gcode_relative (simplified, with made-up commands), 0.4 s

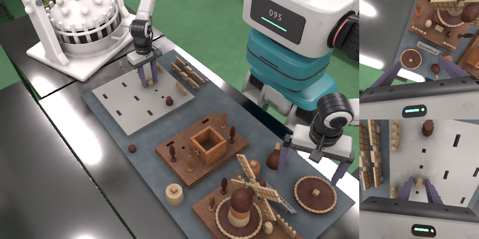R 423 -361 39, 0 0 -100, 100 -4 0, 42. L 380 360 181, 0 1 -100, 50 -86 -1, 128. Base. Camera 910 545 997, -36 -53 -77, -78 62 -6

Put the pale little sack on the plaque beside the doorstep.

T1 G91 G1 X0.1 Y0.0 Z-0.7 A0.0 B0.0 C0.0 S24.0
